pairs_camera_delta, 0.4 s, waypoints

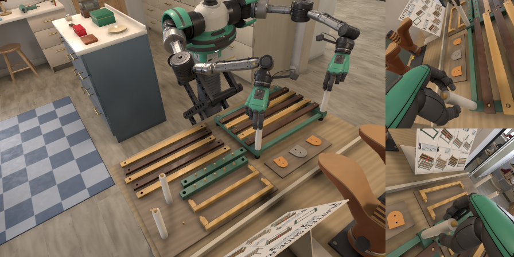R 255 -20 986, 10 76 65, -43 62 -65, 27, tips 17 24 124, 24 65 126, 6 68 125, -10 42 57, -22 41 52. L 590 -186 1125, 12 74 66, 52 -61 59, 28, tips 16 -24 124, 24 -67 125, 5 -66 125, -10 -42 57, -22 -41 52. Base. Camera 839, -11 -76 -65

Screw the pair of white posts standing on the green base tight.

R: position x=+0 y=-1 z=+1 rotation rx=-3.7 ry=-30.7 rz=-26.7 grip=+5 thumb thumb_x=-2 thumb_y=-1 thumb_z=+0 index index_x=+0 index_y=+5 index_z=+0 middle middle_x=+0 middle_y=+2 middle_z=+0 ring ring_x=+0 ring_y=-1 ring_z=+5 little little_x=+1 little_y=-1 little_z=+5 | L: position x=+0 y=-1 z=+0 rotation rx=-4.8 ry=-31.0 rz=-26.6 grip=+4 thumb thumb_x=-1 thumb_y=+1 thumb_z=+0 index index_x=+0 index_y=-3 index_z=+1 middle middle_x=+1 middle_y=-5 middle_z=+0 ring ring_x=+0 ring_y=+1 ring_z=+7 little little_x=+1 little_y=+1 little_z=+6 | base forward=+0 left=+0 turn_left=+0.0
